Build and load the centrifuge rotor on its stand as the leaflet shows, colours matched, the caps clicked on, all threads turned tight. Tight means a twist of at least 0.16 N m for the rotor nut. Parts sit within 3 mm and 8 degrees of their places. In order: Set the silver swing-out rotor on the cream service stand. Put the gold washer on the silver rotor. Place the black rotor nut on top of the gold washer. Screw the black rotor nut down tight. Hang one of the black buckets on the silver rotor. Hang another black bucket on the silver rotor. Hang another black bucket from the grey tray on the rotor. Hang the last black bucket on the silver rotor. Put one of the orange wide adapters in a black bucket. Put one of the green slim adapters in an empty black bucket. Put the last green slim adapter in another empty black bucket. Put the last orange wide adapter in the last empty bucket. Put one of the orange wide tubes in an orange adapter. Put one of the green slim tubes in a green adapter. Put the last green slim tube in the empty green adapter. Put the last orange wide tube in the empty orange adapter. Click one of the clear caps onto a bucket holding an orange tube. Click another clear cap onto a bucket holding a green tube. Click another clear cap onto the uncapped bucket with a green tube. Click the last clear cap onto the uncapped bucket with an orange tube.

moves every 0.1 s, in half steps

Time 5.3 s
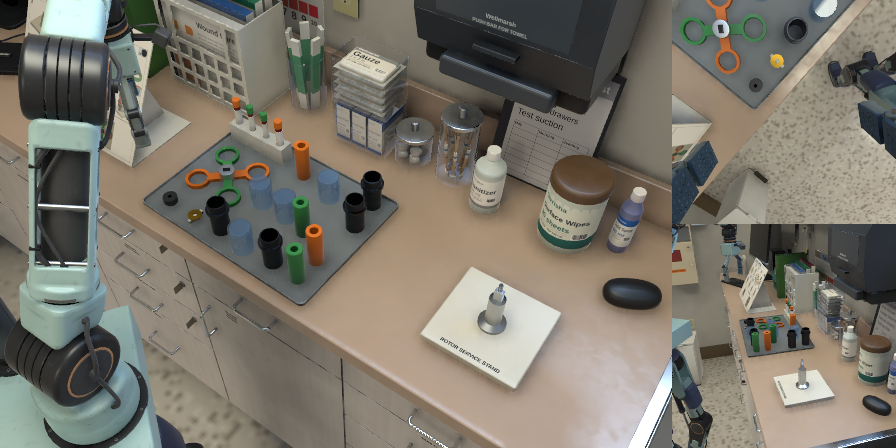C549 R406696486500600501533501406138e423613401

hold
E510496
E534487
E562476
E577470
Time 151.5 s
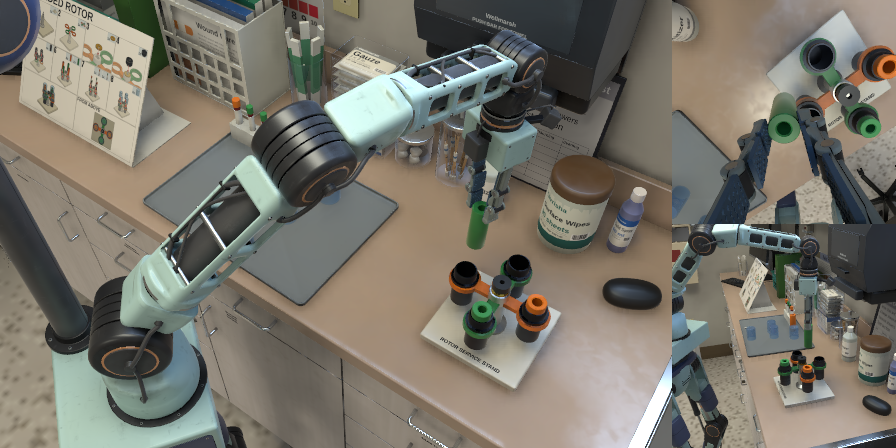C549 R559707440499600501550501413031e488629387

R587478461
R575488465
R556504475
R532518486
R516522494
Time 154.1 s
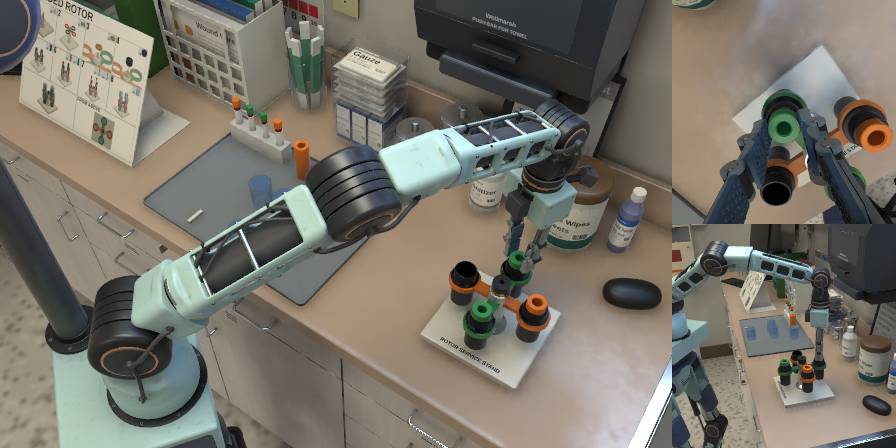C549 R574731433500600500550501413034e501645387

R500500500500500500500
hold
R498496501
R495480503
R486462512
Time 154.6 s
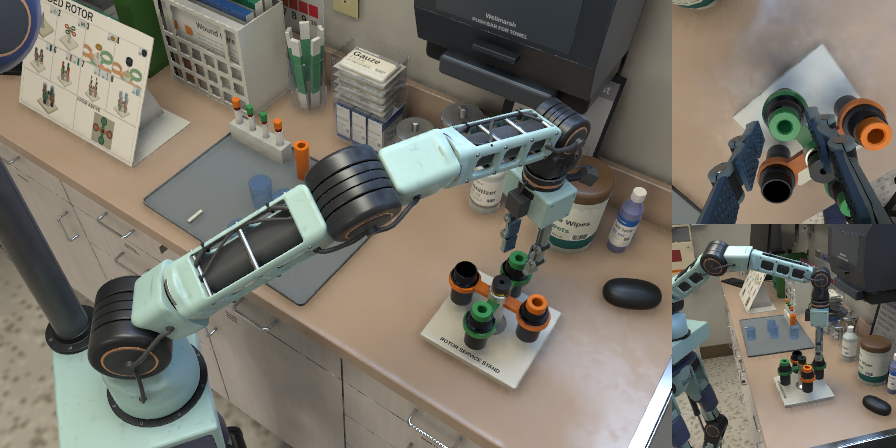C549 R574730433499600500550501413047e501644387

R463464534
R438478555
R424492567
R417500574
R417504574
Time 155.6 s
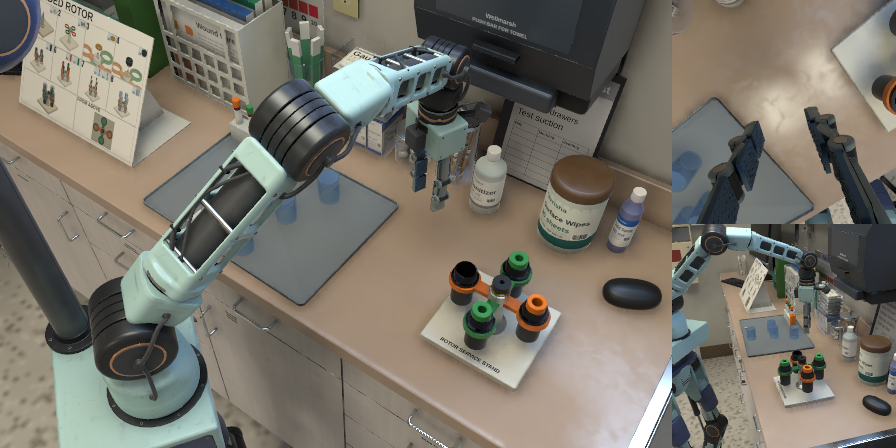C549 R535726468500600500550500413047e485631400

R417504574
R419504573
R419506573
R417506574
R419506573
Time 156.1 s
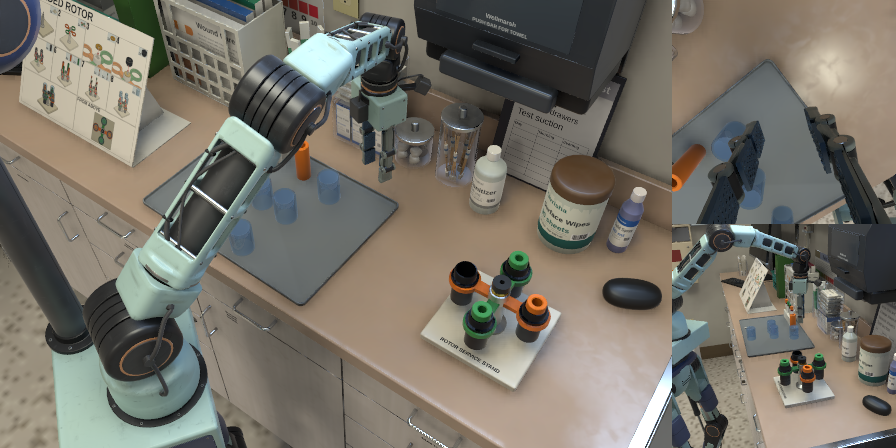C549 R512727489500600500550500413047e478631412

R419504573
R419504573e479518548
R417506574e478522550
R417506574500500500500e474526555
R419508573
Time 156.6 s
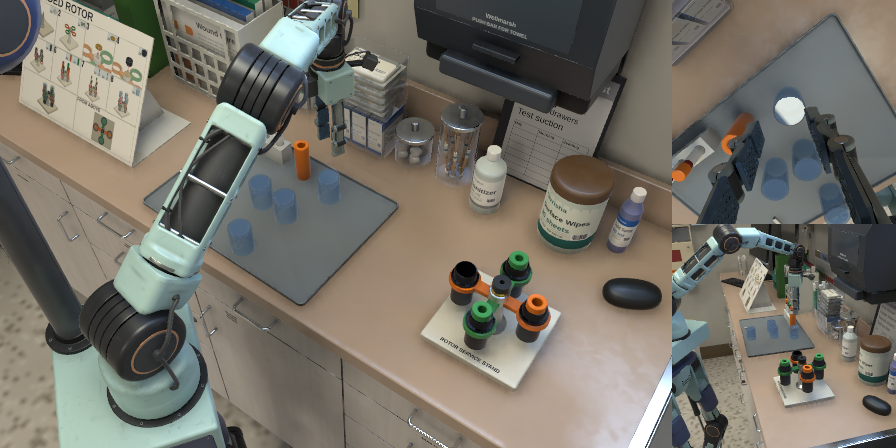C549 R492728507500600500550500413047e471636427

R428514565
R438522555
R461530535
R482530517
R494518506
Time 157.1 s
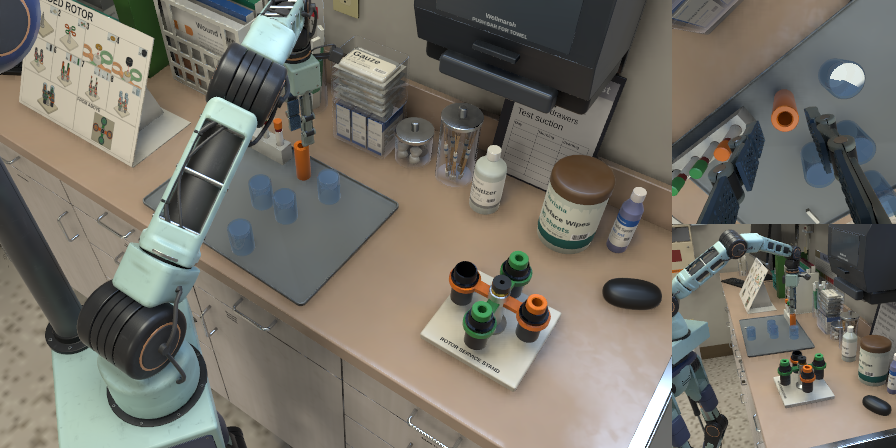C549 R476735522500600500550500413047e466644437

R498508501
hold
hold
R501514497
R498530494
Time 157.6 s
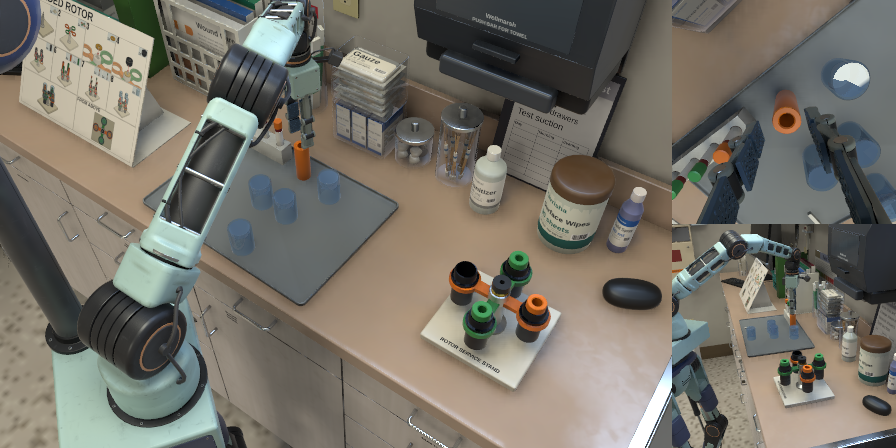C549 R475737522500600500550500413047e466644437

R499532496
R499524498
R500514500
hold
hold
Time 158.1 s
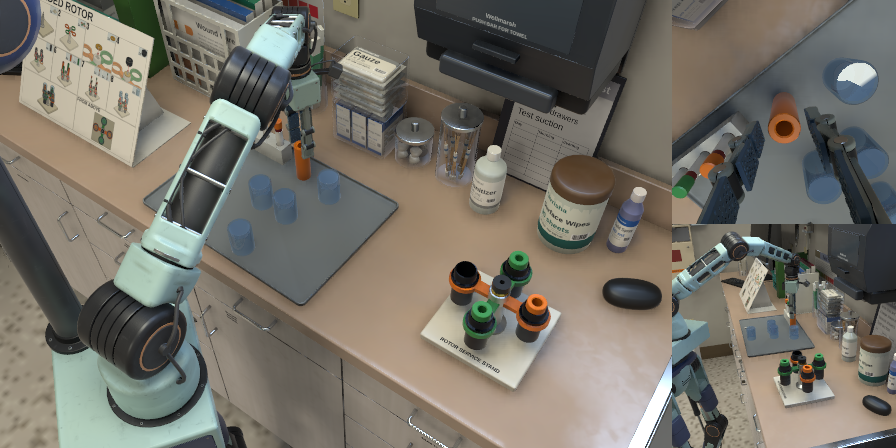C549 R475742521500600500550500413047e467645438

hold
R500500500500500500477
hold
hold
hold
hold
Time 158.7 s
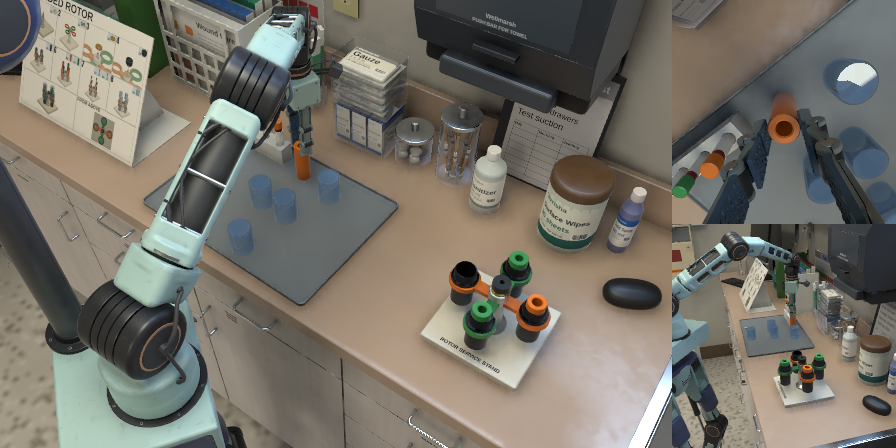C549 R475742521500600500550500413031e467645438

hold
R502488499
R503464498
R509440492500502500500
R517422479
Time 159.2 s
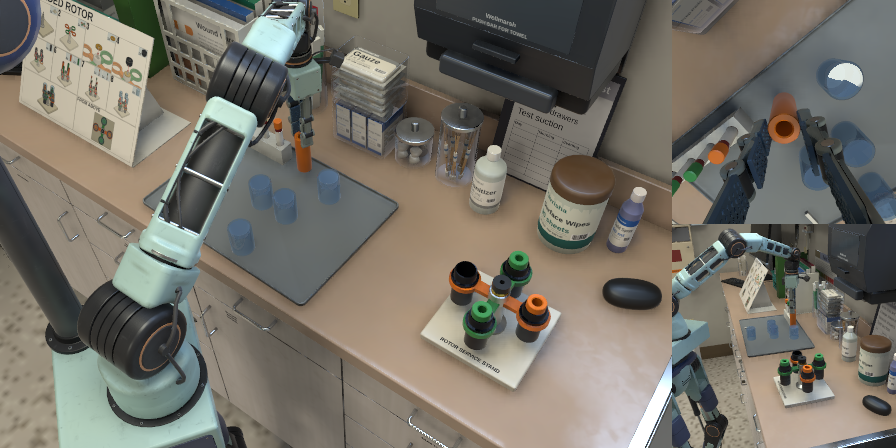C549 R477733520500600500549500413031e466642436

R532420462500502500500
R546426446498502501500e517458446
R556436432498504501500
R562448428
R562460423498504501500
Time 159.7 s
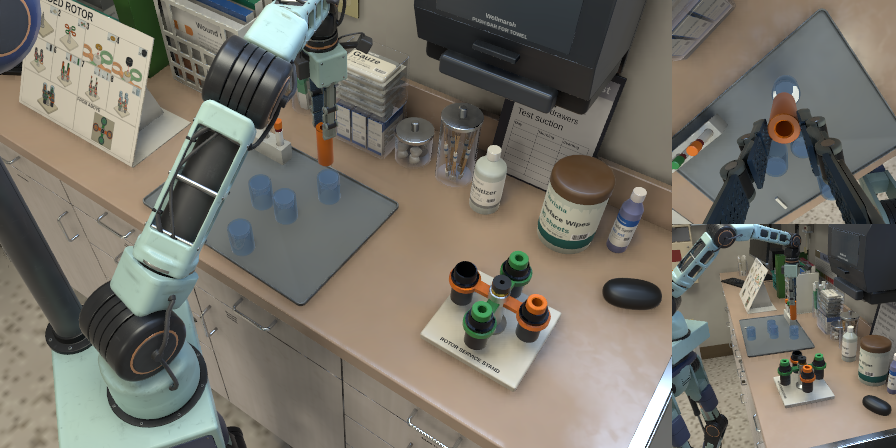C549 R491715503500600501547501412031e469630421

R565468421
R567474420
R568476419497504499500
R570480418
R570484418500504500500
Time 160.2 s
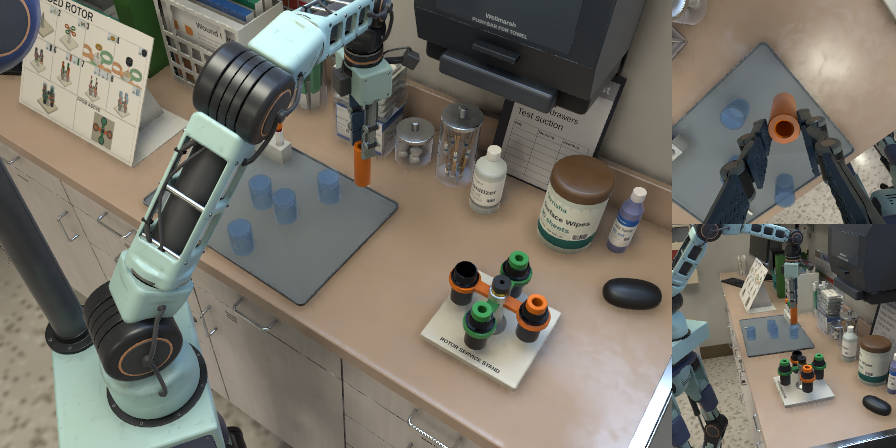C549 R507709483500600500544500410031e471622405

R570488418
R569488416498502501500e511490452
R567488417497502499500e513494458
R568490419499504498500
R568490419500504500500
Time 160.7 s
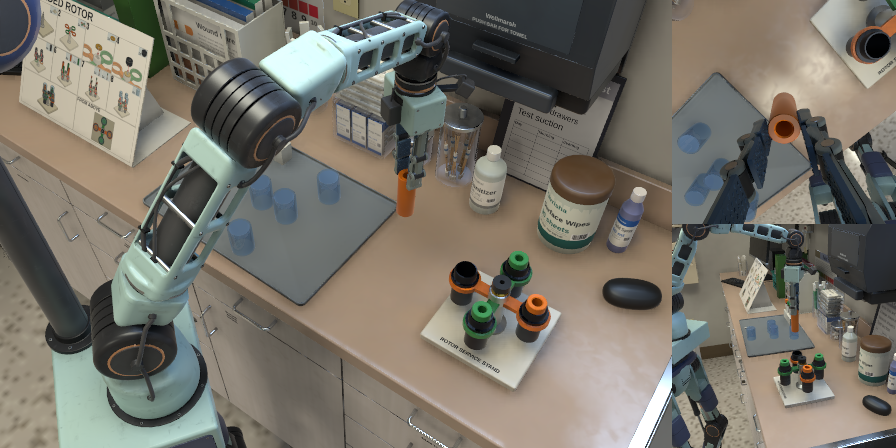C549 R528706457500600500541501409031e473619392

R570488418498504501500
R568490419
R567492417500502500500
R565496421499504498500
R559504430
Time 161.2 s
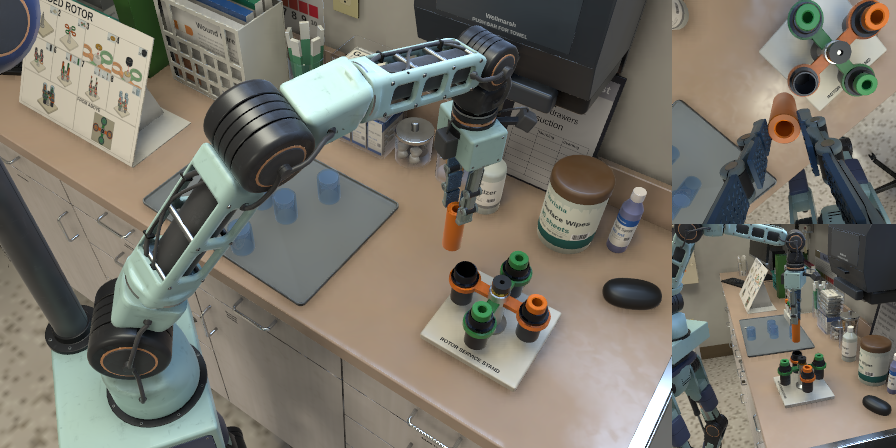C549 R546704435499600500539500408031e477620384

R543516450
R524526472500502500500
R510524486
hold
hold
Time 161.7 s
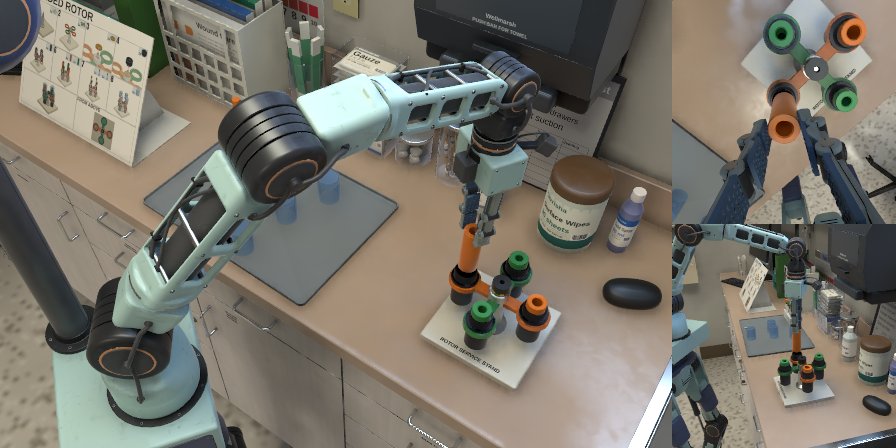C549 R551708429499600500538500407031e480622382

hold
hold
R499508503
R499516503
R499520503
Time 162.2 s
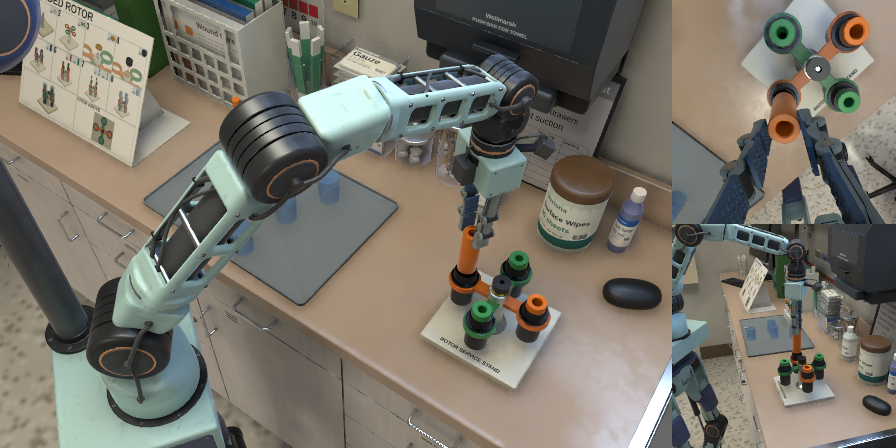C549 R551711429499600500538500407031e481622382

R500522500
R500534500502500499500
R500546500
R500552500e517514496
R500552500
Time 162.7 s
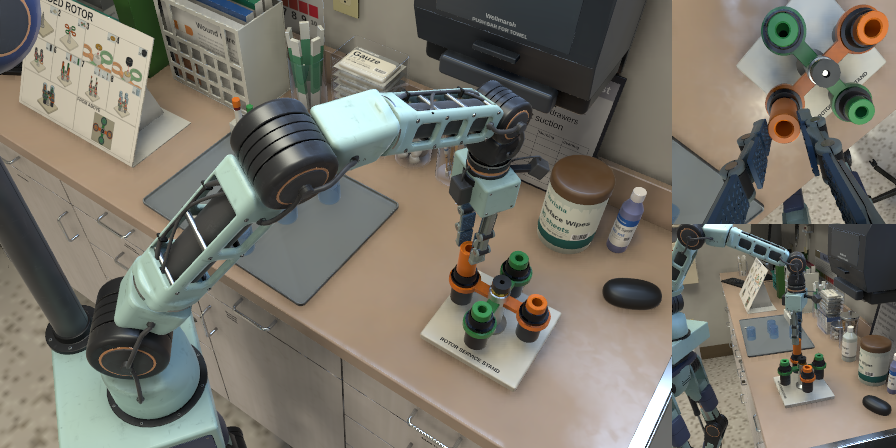C549 R551722430499600500538500407031e483624382

R502552499
R500550500
R499534498
R499518498
hold
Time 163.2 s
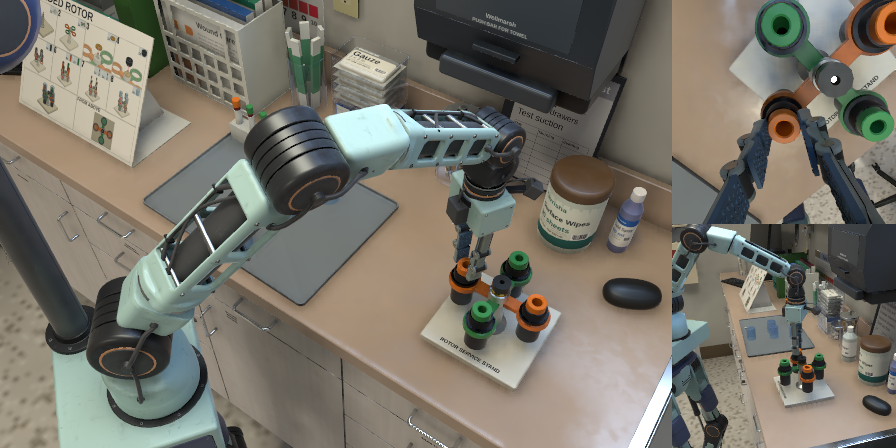C549 R551732429500600500538501407031e486627382

hold
hold
R500500500500500500513
hold
hold
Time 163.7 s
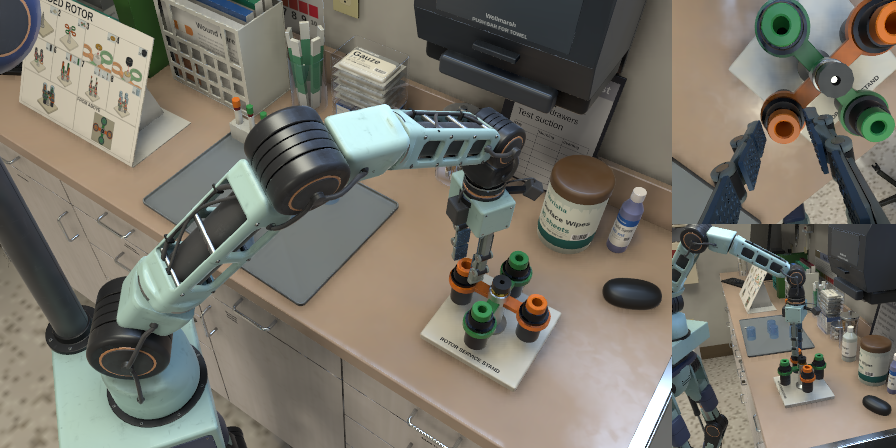C549 R551732429500600500538500407044e486627382

hold
R498488504
R496468508
R481460525
R459468546500502500500
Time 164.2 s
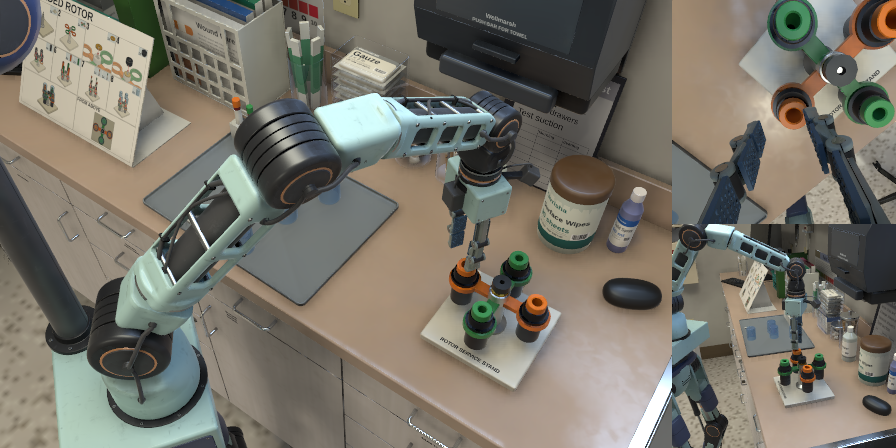C549 R548725433500600501538501407044e484625383

R443484566
R435494576498502501500
R432498581498504501500
R432500581
R430500582500502500500e488498532
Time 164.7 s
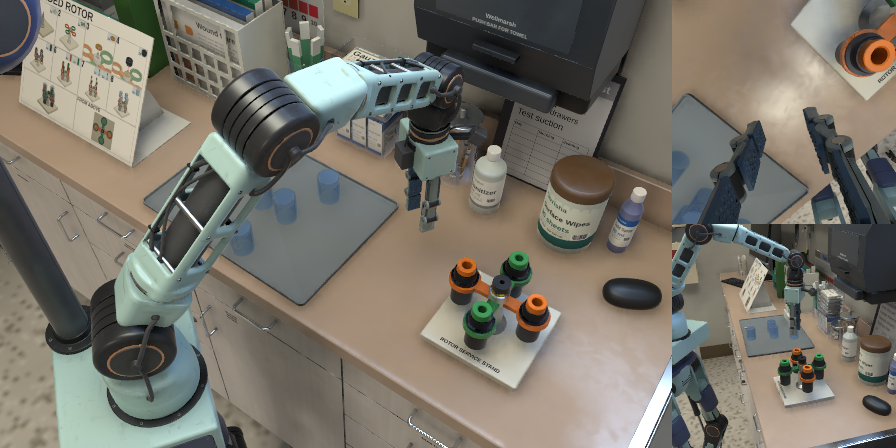C549 R530724455500600500535500406044e478622392

R432502581500502500500
R432502581500504500500
R432502581
R432500581503502501500
R433502580503502501500
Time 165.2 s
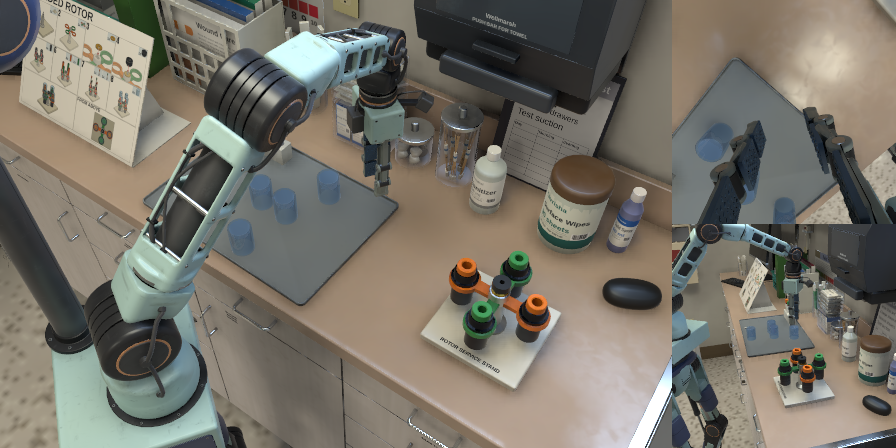C549 R511724477500600500532500405044e474623403

R432502581500504500500
R431502584
R430502582500502500500
R432500581503502501500e488524551
R433500580503504501500e488528551
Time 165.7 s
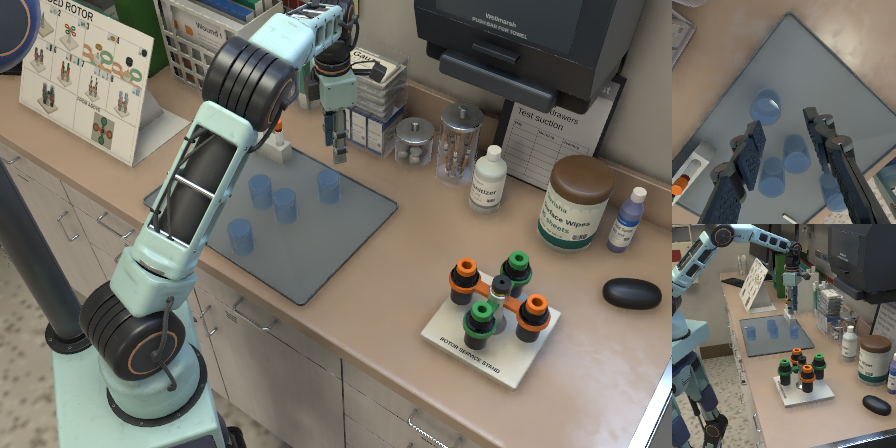C549 R494725498500600499530499405044e470629418

R433502583
R432502581500502500500
R432502581500502500500
R433502580502504499500
R433504580
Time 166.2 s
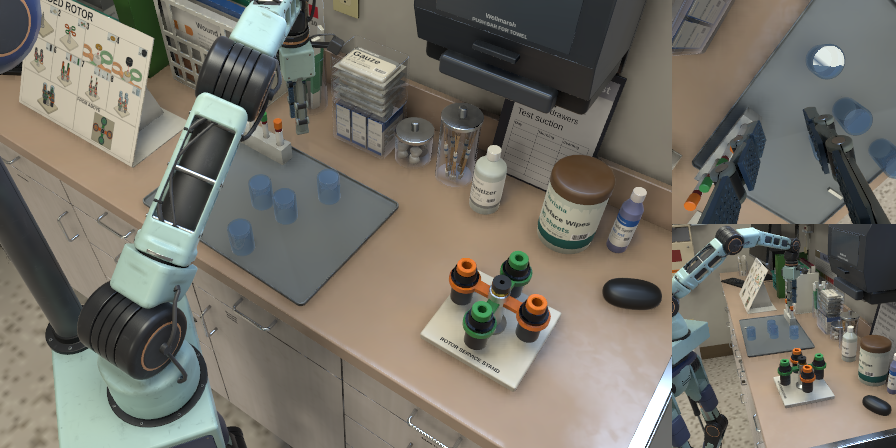C549 R475725520500600499527499404044e463639436

R437510575502502499500
R444516568
R461524550503502501500
R478530529
R492526513
